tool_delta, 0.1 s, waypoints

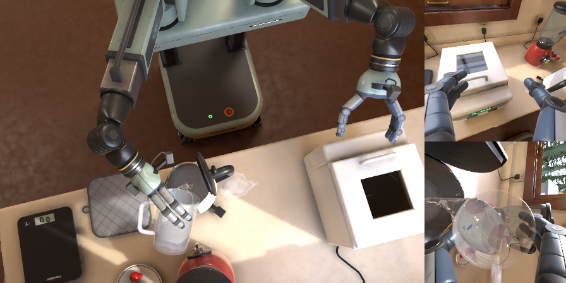R -82 914 22, 61 51 -61, 28 -85 -44, 86, tips 0 -54 145, 12 48 147, -12 51 146. L 358 847 197, -7 58 -81, -100 0 8, 99, tips 0 60 146, 12 -56 147, -12 -56 147. Camera 1192, 0 98 20, 100 0 0

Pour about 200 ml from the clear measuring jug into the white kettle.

R502500498495497494485t500536496i500470496m500468496 L500500500501500500489t500494500i500506500m500506500
